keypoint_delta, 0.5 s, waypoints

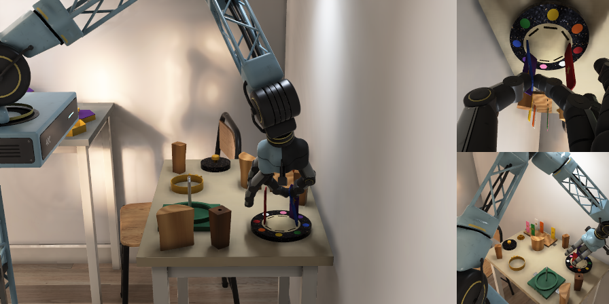R 140 557 1272, 17 89 43, -98 10 18, 0, tips 0 -13 175, 30 94 176, 0 8 178, -30 94 176. Camera 1462, 0 34 94, 100 1 0

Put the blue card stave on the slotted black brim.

R509502499t500508497i500500500m500489495r500501500
